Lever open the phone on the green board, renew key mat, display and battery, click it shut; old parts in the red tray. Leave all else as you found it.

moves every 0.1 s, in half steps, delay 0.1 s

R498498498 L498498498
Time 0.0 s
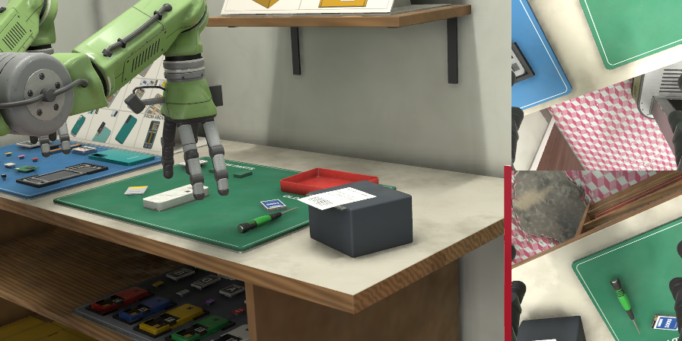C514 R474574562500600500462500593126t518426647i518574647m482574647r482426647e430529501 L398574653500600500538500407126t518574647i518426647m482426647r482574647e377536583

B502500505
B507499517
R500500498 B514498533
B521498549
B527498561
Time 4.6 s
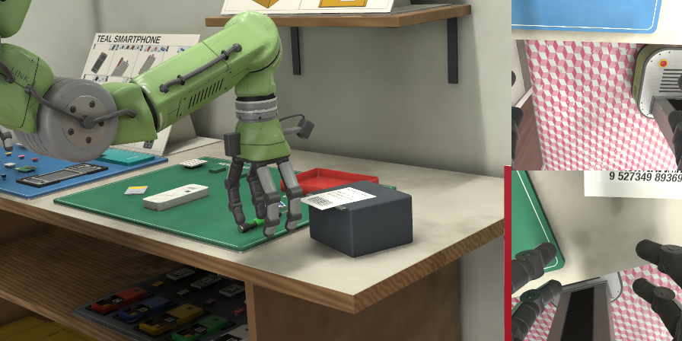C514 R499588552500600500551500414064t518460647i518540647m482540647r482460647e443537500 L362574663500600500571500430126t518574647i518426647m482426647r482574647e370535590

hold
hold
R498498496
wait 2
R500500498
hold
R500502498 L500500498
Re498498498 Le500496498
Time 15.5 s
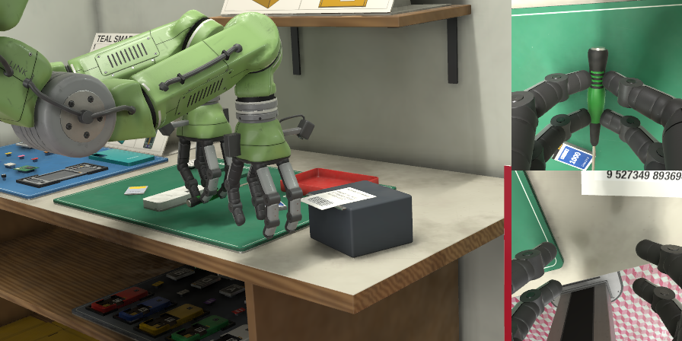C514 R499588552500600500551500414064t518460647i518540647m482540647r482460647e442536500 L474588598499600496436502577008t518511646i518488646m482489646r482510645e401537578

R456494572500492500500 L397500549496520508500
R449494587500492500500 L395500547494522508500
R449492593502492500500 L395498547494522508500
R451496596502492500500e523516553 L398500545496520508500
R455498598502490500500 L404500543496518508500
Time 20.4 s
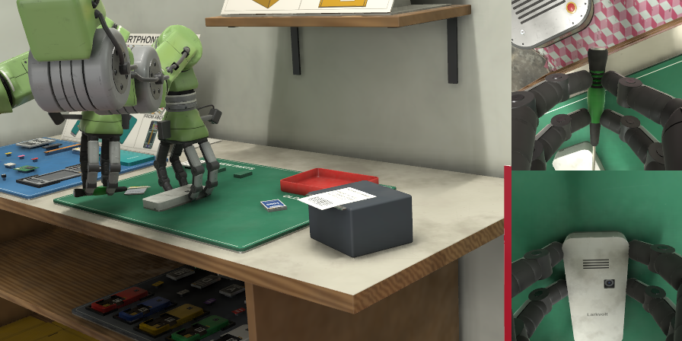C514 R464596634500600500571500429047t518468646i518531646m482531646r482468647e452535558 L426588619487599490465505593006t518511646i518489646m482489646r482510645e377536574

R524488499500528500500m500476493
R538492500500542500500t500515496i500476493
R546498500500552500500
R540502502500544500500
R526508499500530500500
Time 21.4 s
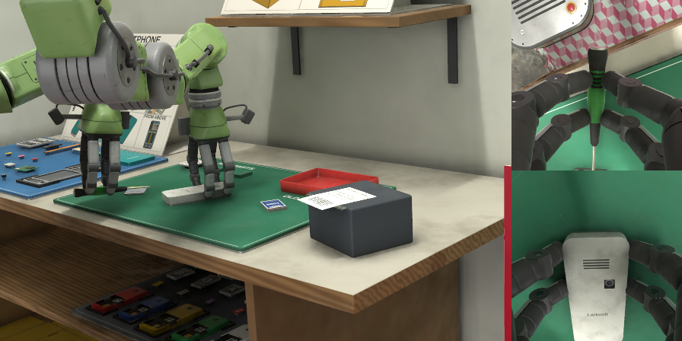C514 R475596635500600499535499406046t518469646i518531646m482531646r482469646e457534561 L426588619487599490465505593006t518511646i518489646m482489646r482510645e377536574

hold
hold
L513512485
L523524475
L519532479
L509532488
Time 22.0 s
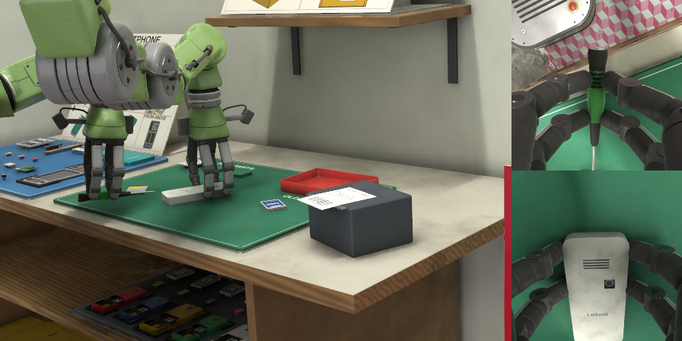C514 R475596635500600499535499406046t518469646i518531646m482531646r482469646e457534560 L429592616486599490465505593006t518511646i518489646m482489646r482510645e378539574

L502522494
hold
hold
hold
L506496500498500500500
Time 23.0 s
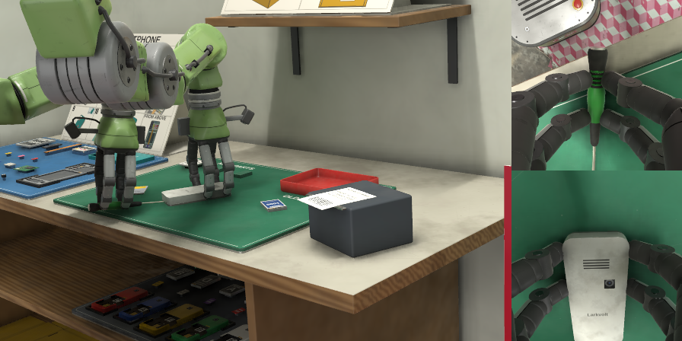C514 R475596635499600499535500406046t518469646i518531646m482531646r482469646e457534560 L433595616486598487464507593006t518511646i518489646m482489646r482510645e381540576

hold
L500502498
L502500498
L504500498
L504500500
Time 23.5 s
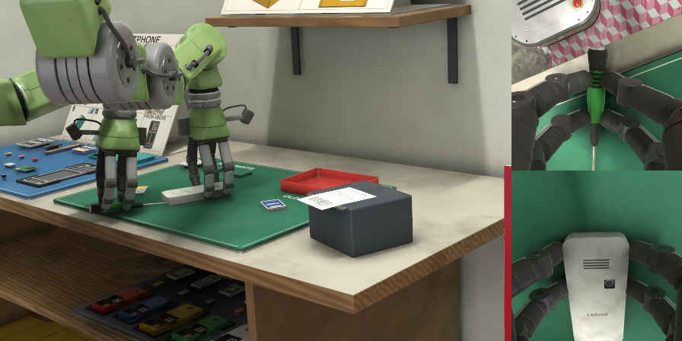C514 R475596635500600499535500406046t518469646i518531646m482531646r482469646e457534560 L433596617486598487464507593006t518511646i518489646m482489646r482510645e381541577

L504498500
hold
hold
hold
L500498498496500498500
L500496500490498497500
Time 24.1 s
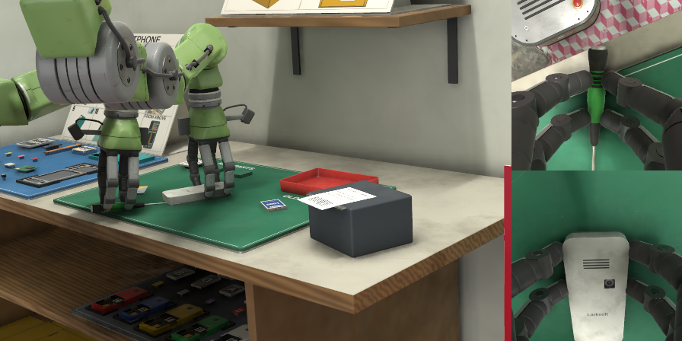C514 R475596635500600499535500406046t518469646i518531646m482531646r482469646e457534560 L434596617486598486464508593006t518511646i518489646m482489646r482510645e382541577

L500496502484498495500
L500498502478498493500
Re500496502 L500498504474498493500e515500527
L500496504470498492500
L500494504470496496500
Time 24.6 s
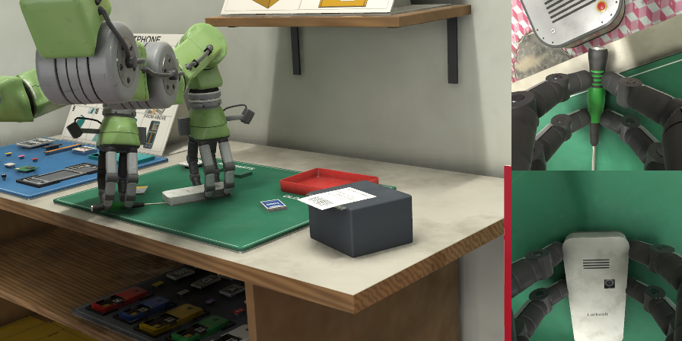C514 R475596635500600500535500406046t518469646i518531646m482531646r482469646e457534560 L434595617492594466463528589006t518511646i518489646m482488646r482510645e385539583

L502492504470496498500
L502492504470496500500
L502492502470496498500
L502494502472496499500
L500494502474494499500i500520490m500520490
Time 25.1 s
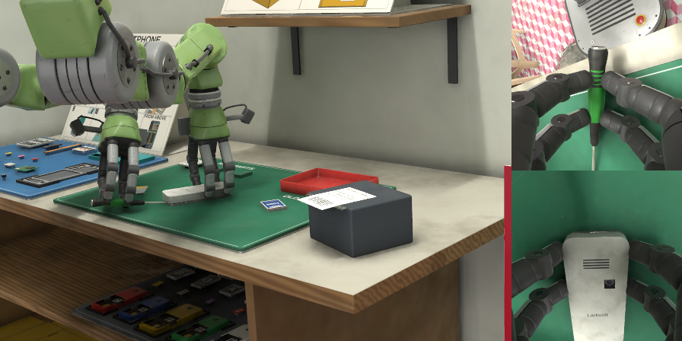C514 R475596635500600500535500406046t518469646i518531646m482531646r482469646e457534560 L434594618494581442461551576006t518510646i518489646m482489646r482510645e391532593

L500494502482496499500
hold
L500498498
hold
hold
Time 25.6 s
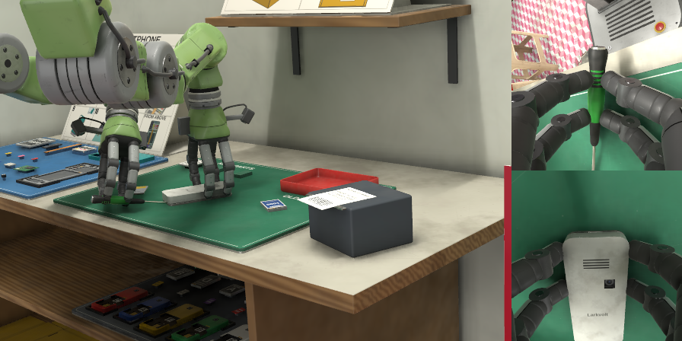C514 R475596635500600499535500406046t518469646i518531646m482531646r482469646e457534560 L434593618495576436460558571006t518510646i518489646m482489646r482510645e392529597

L498498496
L494498496
R500496496 L492498494
L490498493502500500500
R500492496 L490496491512502501500
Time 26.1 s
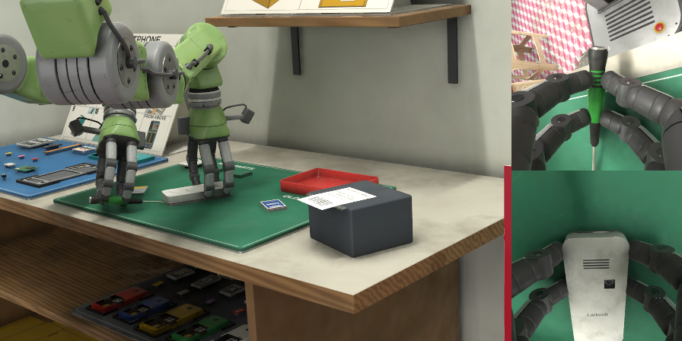C514 R475596635499600499535499406046t518469646i518531646m482531646r482469646e457534560 L433593618496577436460557571006t518510646i518489646m482489646r482510645e392529596

R500490498 L493494490522504501500
R500486498 L493492488528504501500
R500484496 L493490488530504502500
R500482496 L493492490528504501500
R500480498 L494494492520504501500
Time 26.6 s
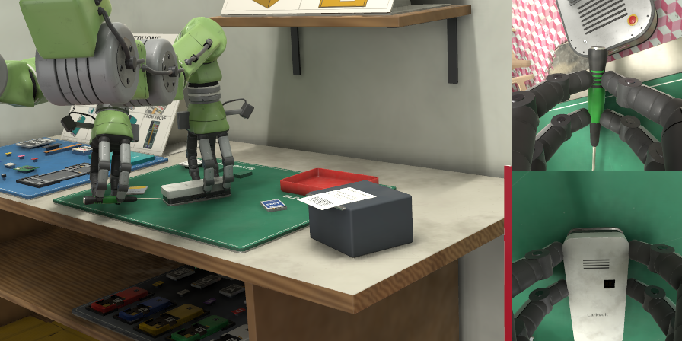C514 R475593635499600499535500406046t518469646i518531646m482531646r482469646e457533560 L431592616493589454461540583006t518510646i518489646m482489646r482510645e386532587

R500480498 L498496496510502501500
R500480498
R500488498
hold
hold
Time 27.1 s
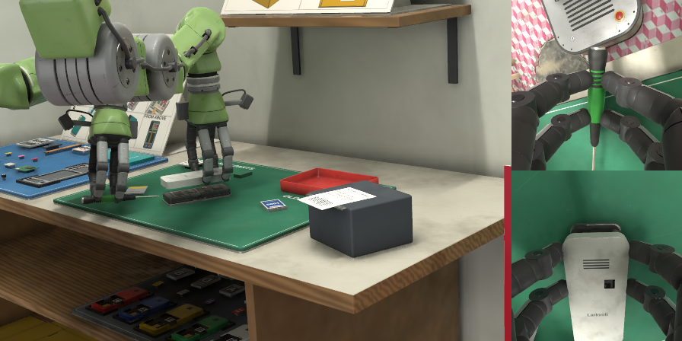C514 R475589635499600499535500406046t518469646i518531646m482531646r482469646e457531561 L430591616492591460462534586006t518510646i518489646m482489646r482510645e384533583

R500498468500504500500 L505488510506512502500
R501498438500506500500 L515480527512528503500
R505500412500508500500 L526484541520544503500
R505500402500510500500 L529492552524554501500
R503510406498510500500 L531496556526558499500
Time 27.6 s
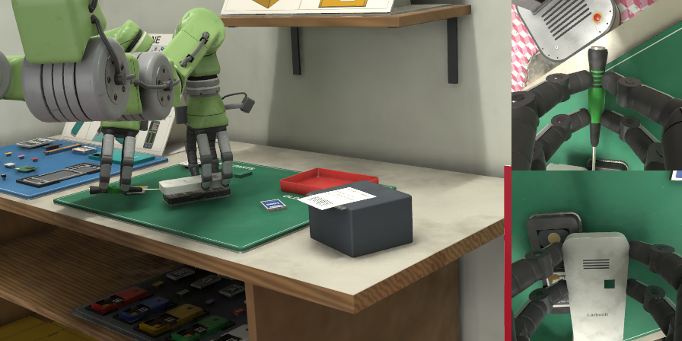C514 R476589622500600500531500405046t518469646i518531646m482531646r482469646e456536551 L434589623483594472483525595006t518510646i518489646m482489646r482510645e388532586

R502520422 L531498558526560497500
R500530454498504502500 L531500560526560493500
R501534482 L529500564526560491500
R500526496 L529502562527560489500
R498514498 L529500562525562485500
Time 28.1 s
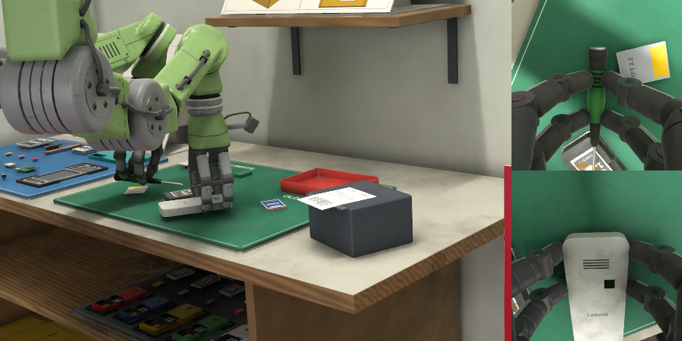C514 R476596609499600499526500403046t518469646i518531646m482531646r482469646e454544537 L441589641480598505536503593006t518510646i518489646m482489646r482510645e395533588

R498506498 L527500561523562483500
L525500561521560481500
L525502559519558479500
L523504555515554479500
L516518539511538485500
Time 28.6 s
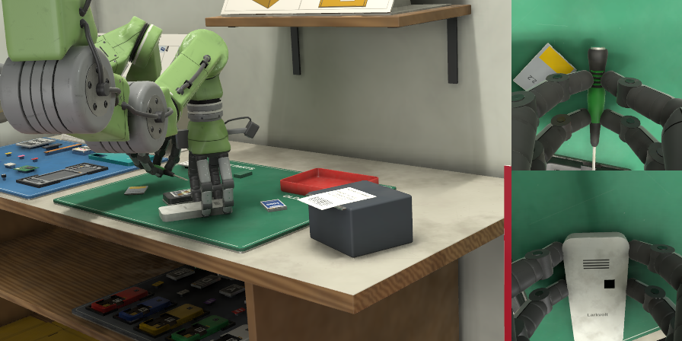C514 R476597609499600499526499403046t518469646i518531646m482531646r482469646e454545537 L449590657504596527577480560006t518510646i518489646m482489646r482510645e392539588

L507532520507520490500
L502526504
hold
L500498498
hold
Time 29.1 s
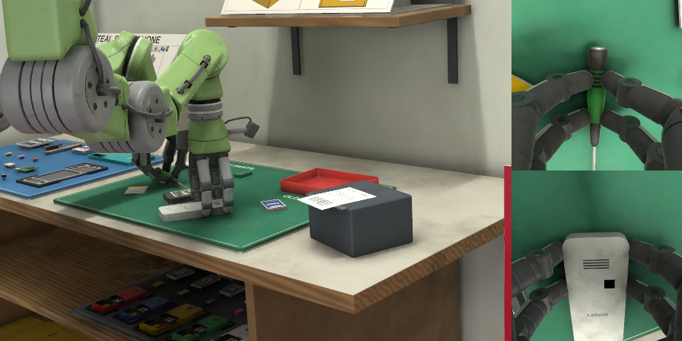C514 R476597609499600499526499403046t518469646i518531646m482531646r482469646e454545537 L451594662513595529583473549006t518510646i518489646m482489646r482510645e390543588

Rt500511497i500482495m500482495r500518495
Rt500504499i500494499m500494499r500506499
Rt500499500i500501500m500501500r500499500
Rt500499500i500501500m500501500r500499500
Rt500498500i500502500m500501500r500498500
Rt500498500i500502500m500502500r500498500
Rt500495500i500506500m500506500r500494500
Ri500507500r500493500
Ri500507500r500493500
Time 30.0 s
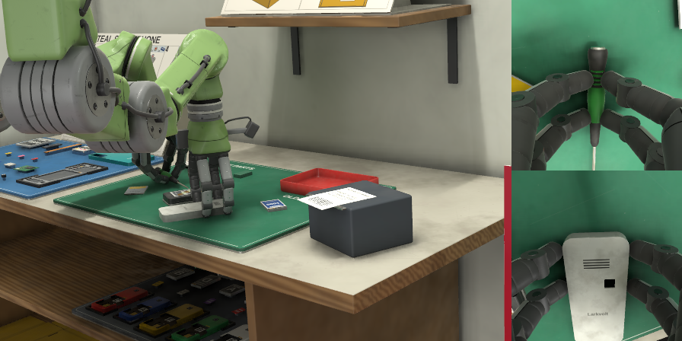C514 R476597609499600499526499403057t518463646i518536646m482536646r482464646e454545537 L451594662513595529583473549006t518510646i518489646m482489646r482510645e390543588

Ri500505500r500495500
Ri500501500
Ri500499500
hold
R500492498
R500484498i500498500r500499501
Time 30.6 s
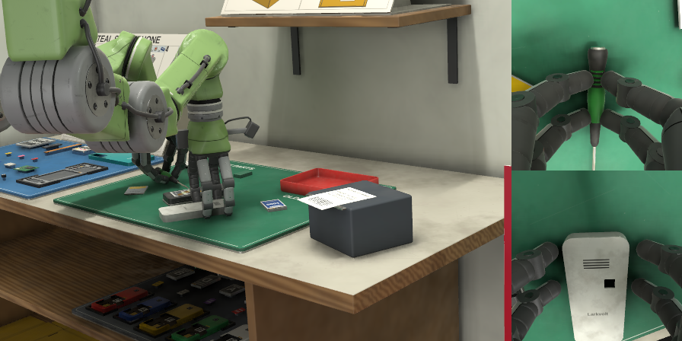C514 R476597609499600499526499403062t518462646i518540646m482539646r482459646e454544537 L451594662513595529583473549006t518510646i518489646m482489646r482510645e390543588

R500470500r500501500
R498460508500498500500i500499500r500502500
R496466542500494498500
R496482574500492498500r500502500
R497492592500492500500
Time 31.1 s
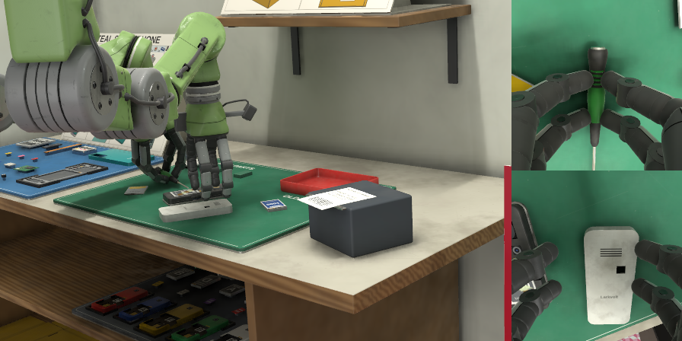C514 R476590615500600499529499404061t518461646i518539646m482539646r482460646e455541541 L451594662513595530583473549006t518510646i518489646m482489646r482510645e390543588

R495496594502492500500
R496498578504492498500
R495498556504494498500
R497498526
R500496506
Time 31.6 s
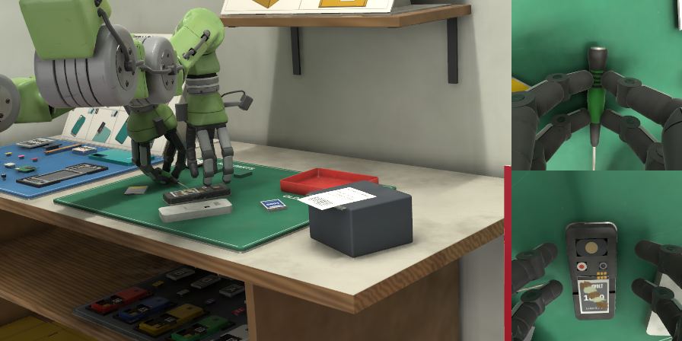C514 R475589635500600499535499406061t518461646i518539646m482539646r482461646e457531560 L451594662513595529583473549006t518510646i518489646m482489646r482510645e389543588

hold
hold
R500514498t500502500i500498500m500498500r500502500 L502500492
R500528498t500504500i500494500m500494500r500506500 L507500486500502500500
R500530496t500501500i500498500m500498500r500502500 L507500482
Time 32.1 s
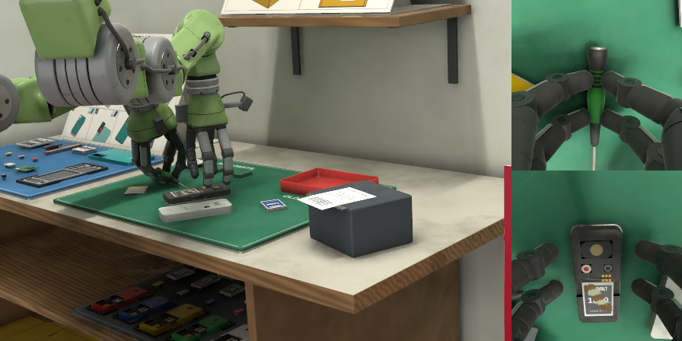C514 R475591635500600500535500406060t518462646i518538646m482538646r482462646e457532560 L452595661514595529583473549006t518510646i518489646m482489646r482510645e389543587

R500520496 L507500482
R500514496 L505500486
R500510498 L503500490
L502500492
L502500492
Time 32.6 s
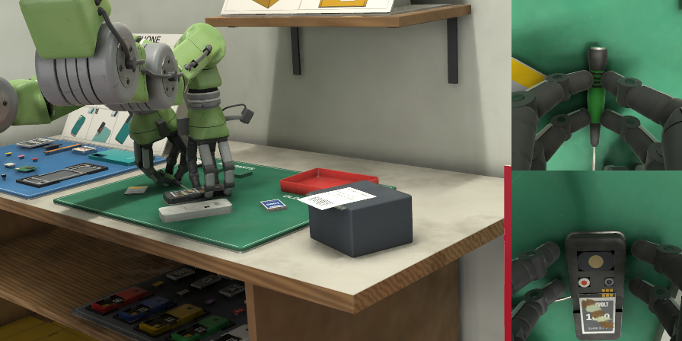C514 R475596635500600500535500406057t518463646i518536646m482536646r482463646e457534560 L453595658514595529584473548006t518510646i518489646m482489646r482510645e389543586

R498498498
L500500496
L500502498
hold
hold
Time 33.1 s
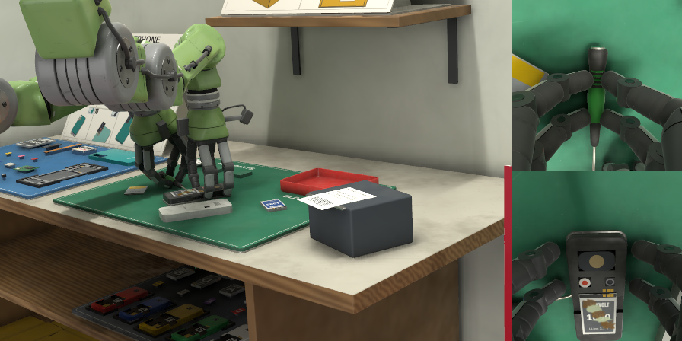C514 R475596635500600500535500406057t518463646i518536646m482536646r482463646e457534560 L453596658514595529584473548006t518510646i518489646m482489646r482510645e389543586

hold
Rt500505500i500495500m500495500r500506500 L500500496
Rt500511500i500489500m500489500r500511500
Rt500512500i500488500m500488500r500512500 L502498494
Rt500501500i500499500m500499500r500501500 L502498494
Rt500504499i500492498m500491498r500508498 L502498494
Rt500510497i500483495m500482495r500517495 L500498496502500500500
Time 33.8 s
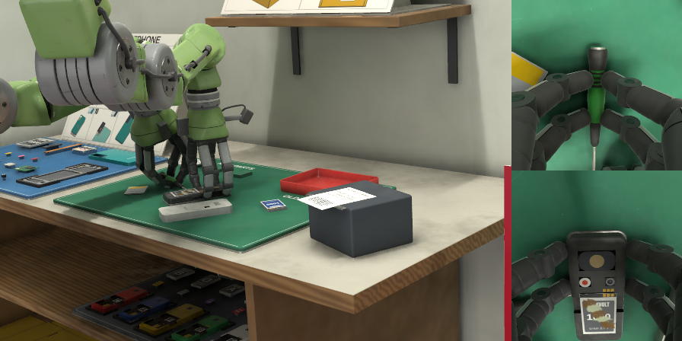C514 R475596635500600500535500406047t518469647i518532647m482532647r482469647e457534560 L454596657514595529584473548006t518510646i518489646m482489646r482510645e389544586

Rt500514496i500478493m500478493r500521493 L500496494508502494500
Ri500479494r500520494 L498494494515502489500
L496494492519502485500
L496494492521504481500
L496494492523504479500
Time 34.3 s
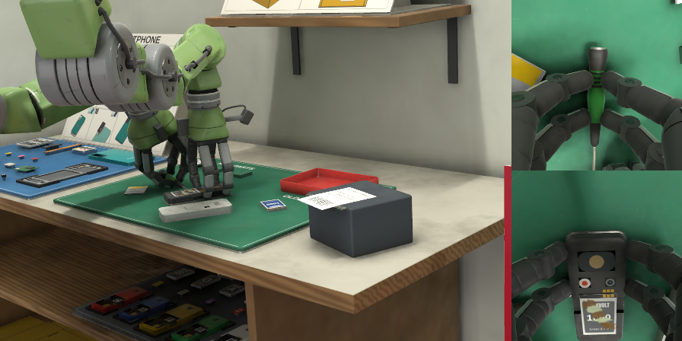C514 R475597635500600500535500406044t518470646i518530646m482530646r482471646e457534560 L454595657522589539582461543006t518510646i518489646m482489646r482510645e382547579

L496492492523504481500
L498494494515502489500
hold
hold
hold
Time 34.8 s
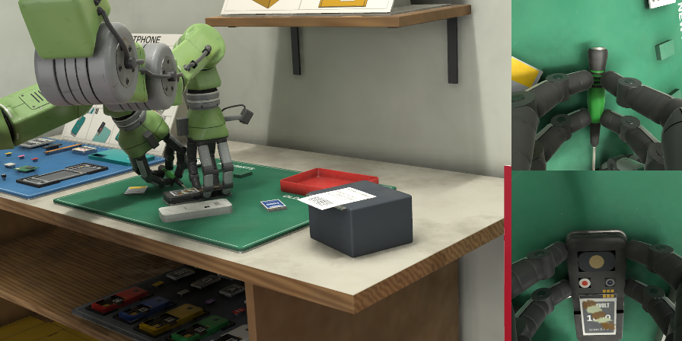C514 R475596635500600500535500406044t518470646i518530646m482530646r482471646e457534560 L453593656532581549578448536005t518510646i518489646m482489646r482510645e377550573

hold
R500492496
R500486496
R500480498
R500476494
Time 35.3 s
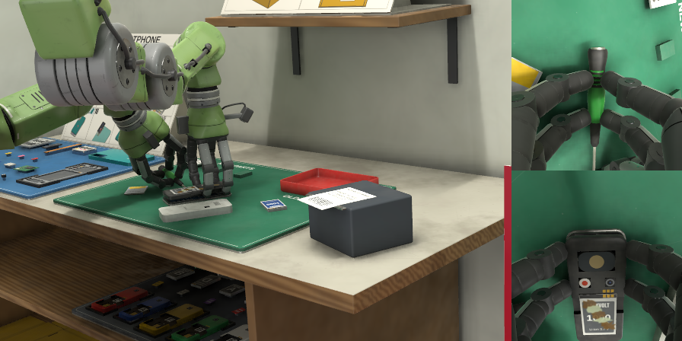C514 R475595635500600500535500406044t518470646i518530646m482530646r482471646e457534560 L454594656532581549578448536005t518510646i518489646m482489646r482510645e377550573

R503472478500498500500 L498498502
R508474454500496500500 L496498508
R512484427500496500500 L493496510
R515494407500494500500 L494490508
R518498395498494500500 L494474508
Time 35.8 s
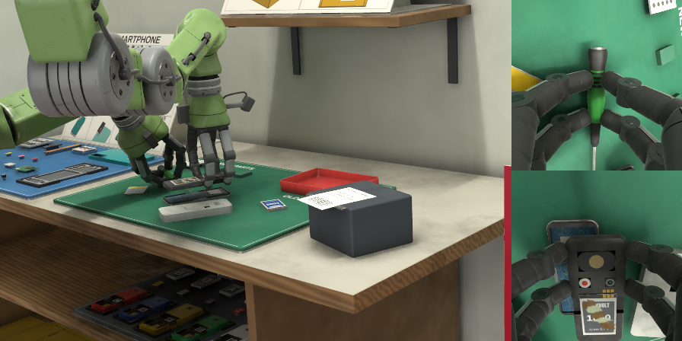C514 R477590625500600501537501407044t518470646i518530646m482530646r482471646e456538548 L453593658532581549578448536005t518510646i518489646m482489646r482510645e377550574

R518498393498494500500 L498460504500498500500
R518500393498494502500 L513460477496482504500
R518500395498494502500 L533468446490466507500
R518500395498494500500 L548482420485452509500
R518502395498494500500 L557496409481444511500
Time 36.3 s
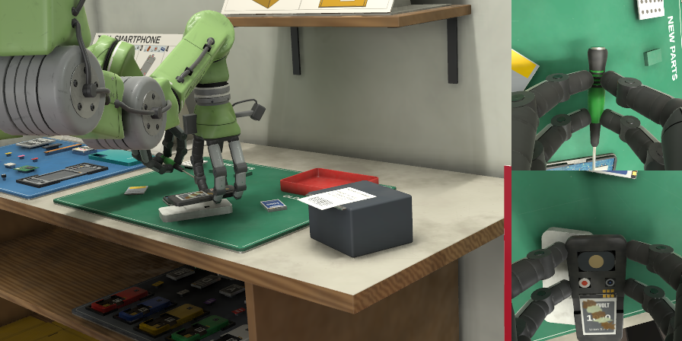C514 R482589597500600501542501409044t518470646i518530646m482530646r482471646e453543524 L456585652521584549572452550005t518510646i518489646m482489646r482510645e383546577

R520502395496494500500 L559500403480440509500
R520500395496492500500 L559502403480440507500
R518500395498492500500 L557504403478442503500
R515500397498494500500 L557502405478442501500
R513500407498496500500 L555502407476442499500
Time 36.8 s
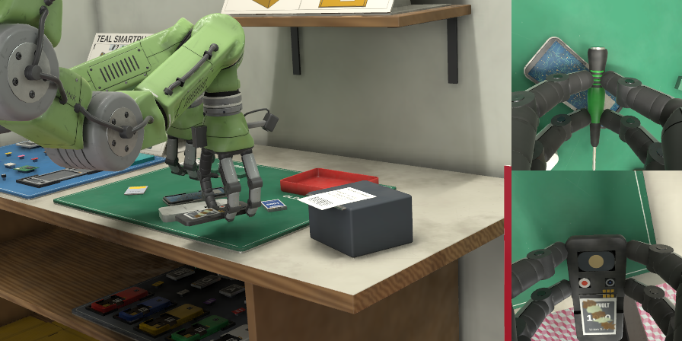C514 R486589573500600501547501412044t518470646i518530646m482530646r482471646e447543508 L469586630494592539541467585005t518510646i518489646m482489646r482510645e401540580

R510500418498496500500 L555502407476442497500
R509500438498496500500 L553504407478442493500
R506502456 L553504407478442491500
R501500478498498500500 L553504409479442489500
L551506411479442487500
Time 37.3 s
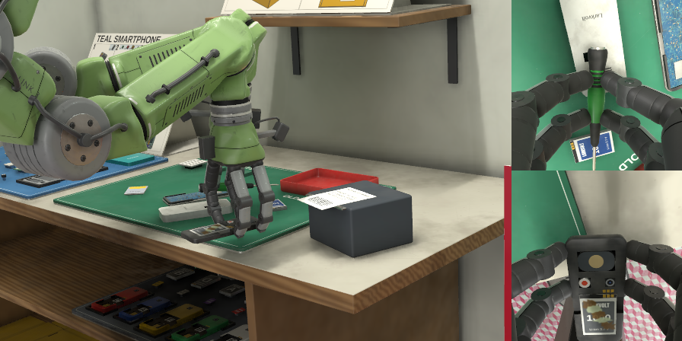C514 R490589554500600501550501413044t518470646i518530646m482530646r482471646e440542497 L484588604483598514490484598005t518510646i518489646m482489646r482510645e419535580

L544514418483448485500
L536522430487456487500i500519491m500520490
L520532457490474491500
L507536484496490494500
L498530500
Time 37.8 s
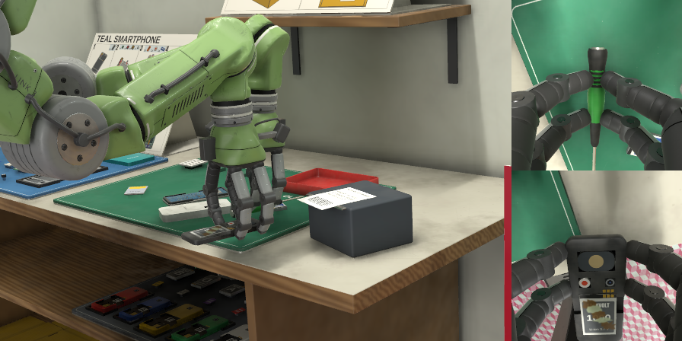C514 R490589553500600500550500414044t518470646i518530646m482530646r482471646e439542497 L496592584490599496449499586005t518510646i518489646m482489646r482510645e426540577

L496518502
hold
hold
L498500502
hold
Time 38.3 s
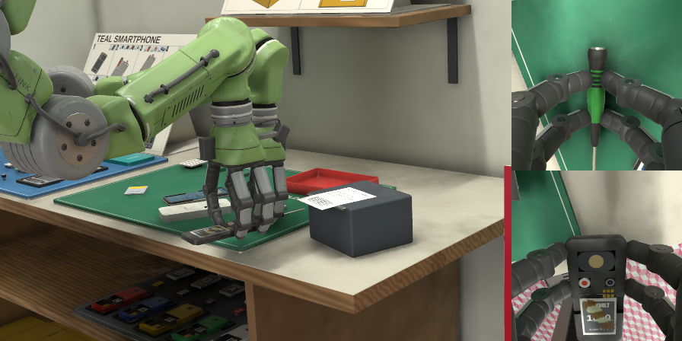C514 R490589553500600500550500414044t518470646i518530646m482530646r482471646e439542497 L496597584492600495449500586005t518510646i518489646m482489646r482510645e425543577

hold
hold
hold
R496500502
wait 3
Lt500493497i500510496m500511495r500489495
R498498500 Lt500501500i500501500m500501500r500499500
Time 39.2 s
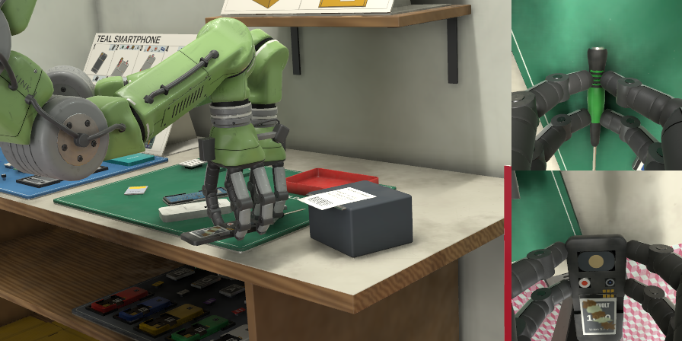C514 R489590554500600500550500414044t518470646i518530646m482530646r482471646e440542497 L496597584492600495449500586005t518510646i518489646m482489646r482510645e425543577

Li500499500m500499500r500501500
Lt500501500i500499500m500498500r500501500
Lt500502500i500498500m500498500r500501500
Lt500503500i500498500m500497500r500502500
Lt500506500i500494500m500494500r500506500
Li500493500m500492500r500508500
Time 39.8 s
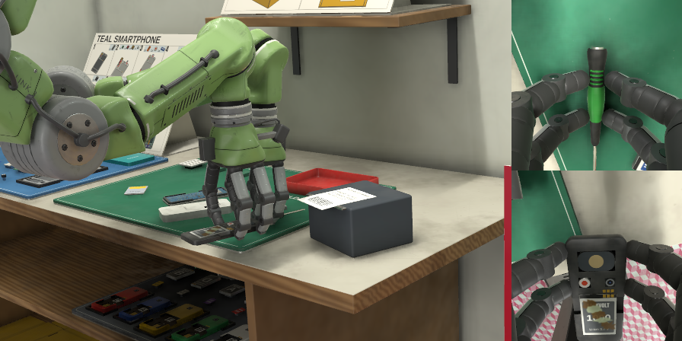C514 R490589554500600500550500414044t518470646i518530646m482530646r482471646e440542497 L496597585492600495449500586013t518514646i518486646m482486646r482513646e425543577

Li500496501m500492501r500509501
Lt500502501m500494501r500507501
Lr500505501
Lm500497501
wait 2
Lm500498501r500501501
L498498500
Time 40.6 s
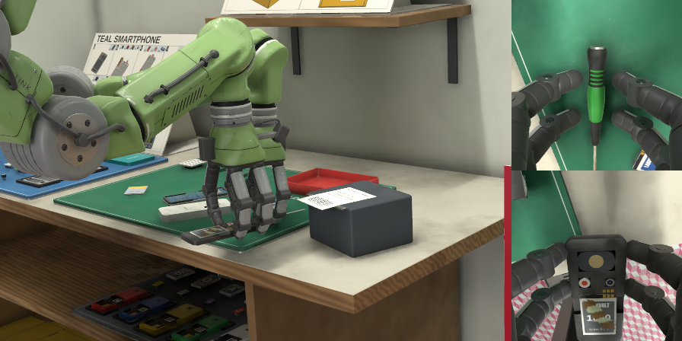C514 R490589554500600500550500414044t518470646i518530646m482530646r482471646e440542497 L496597585492600496449500586023t518519647i518481647m482479646r482522646e425543577

L498494500m500499502
L498488500m500500501r500500501
L494476504m500502500r500498500
L489464513500500498500m500503499
L478462529502500494500r500498499
L465474548505500490500
